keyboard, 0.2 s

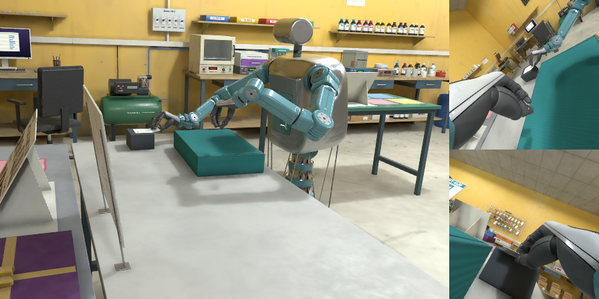R -300 484 2048, -56 52 -65, -54 -82 -20, 0, tips 15 39 124, 21 52 126, 4 55 126. L 1 385 1743, -22 97 15, 80 26 -54, 4, tips 15 -37 125, 21 -56 125, 4 -57 125. Base. Camera 568, 1 27 96, 100 -5 0

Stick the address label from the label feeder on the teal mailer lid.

R> thumb 1 14 -6 index 0 -7 -4 middle 1 -3 -2
